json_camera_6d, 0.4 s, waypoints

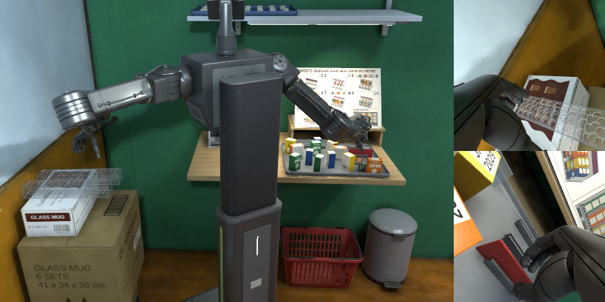R 622 -11 1900, 35 85 39, 5 -44 90, 20, tips 13 23 104, 20 56 105, 5 55 105, -8 34 56, -18 33 50. L -517 7 1543, 1 92 40, 81 23 -54, 81, tips 13 10 103, 18 -89 104, 3 -90 105, -11 -90 102, -24 -88 86. Base. Camera 802, 0 -92 -40
{"right": {"position": [0.622, -0.011, 1.900], "rotation": [-0.937, 0.292, 0.191, 0.047, -0.436, 0.899], "gripper": 0.020, "thumb": [0.013, 0.023, 0.104], "index": [0.020, 0.056, 0.105], "middle": [0.005, 0.055, 0.105], "ring": [-0.008, 0.034, 0.056], "little": [-0.018, 0.033, 0.050]}, "left": {"position": [-0.517, 0.007, 1.543], "rotation": [0.582, -0.328, 0.744, 0.813, 0.228, -0.535], "gripper": 0.081, "thumb": [0.013, 0.010, 0.103], "index": [0.018, -0.089, 0.104], "middle": [0.003, -0.090, 0.105], "ring": [-0.011, -0.090, 0.102], "little": [-0.024, -0.088, 0.086]}, "base": [0.000, 0.000, 0.000]}

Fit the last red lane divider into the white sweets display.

{"right": {"position": [0.621, -0.003, 1.904], "rotation": [-0.937, 0.293, 0.192, 0.048, -0.436, 0.899], "gripper": 0.020, "thumb": [0.013, 0.023, 0.104], "index": [0.020, 0.056, 0.105], "middle": [0.005, 0.055, 0.105], "ring": [-0.008, 0.034, 0.055], "little": [-0.018, 0.032, 0.050]}, "left": {"position": [-0.517, 0.007, 1.543], "rotation": [0.582, -0.327, 0.745, 0.813, 0.228, -0.535], "gripper": 0.081, "thumb": [0.013, 0.010, 0.103], "index": [0.018, -0.089, 0.104], "middle": [0.003, -0.090, 0.105], "ring": [-0.011, -0.090, 0.102], "little": [-0.024, -0.088, 0.086]}, "base": [0.000, 0.000, 0.000]}
